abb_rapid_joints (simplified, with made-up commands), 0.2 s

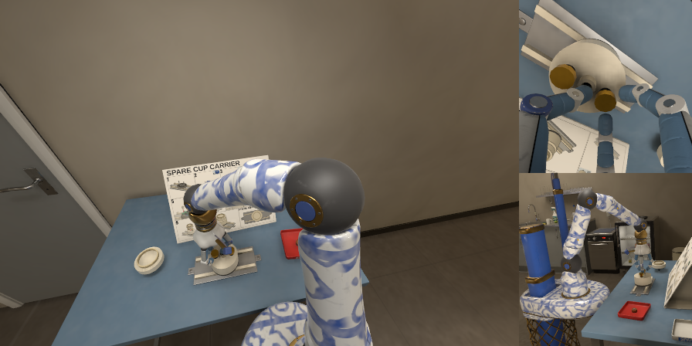R joints -6 17 36 114 -13 53 -49, 375 240 96, 0 0 -100, -14 99 0, 35, tips 0 -25 147, 22 13 147, -22 13 147. Torso joints 490. Base. Camera 26 139 678, 79 -11 -60, -14 -99 0
MoveAbsJ [-6.2,17.2,36.3,113.6,-12.9,53.2,-49.0], v10, fine, tool0;
g_MoveTo 34.5;
Set_thumb [0.0,-25.1,146.6];
Set_index [21.9,13.1,147.0];
Set_middle [-21.9,12.6,146.8];
Set_torso [489.5];
Set_base [0.0,0.0,0.0];

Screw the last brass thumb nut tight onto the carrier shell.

MoveAbsJ [-2.1,18.2,41.3,113.6,-15.1,53.4,-73.5], v100, fine, tool0;
g_MoveTo 34.1;
Set_index [21.8,13.1,147.1];
Set_middle [-21.7,12.6,146.9];
Set_base [0.1,-0.2,0.0];
